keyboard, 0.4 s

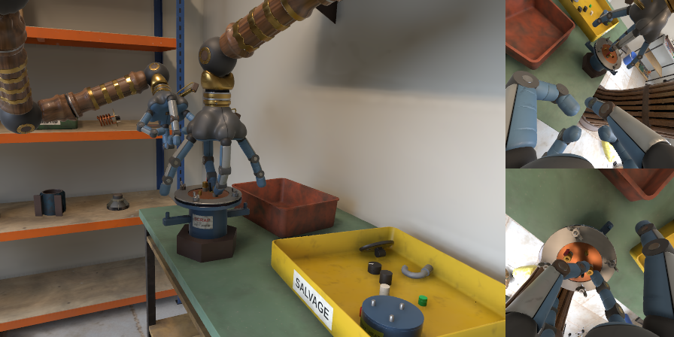R -75 239 872, 0 100 0, 42 0 -91, 8, tips 0 -14 179, 116 0 177, 1 14 179, -116 0 177. L -214 182 1138, 35 65 -68, 29 -76 -58, 14, tips 0 0 178, 34 0 132, 0 -34 132, -34 0 132. Base. Camera 401, 1 22 98, 100 -4 0

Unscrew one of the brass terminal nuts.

R> d1 e37 z6 thumb 0 -6 1 middle 0 8 2 L> x1
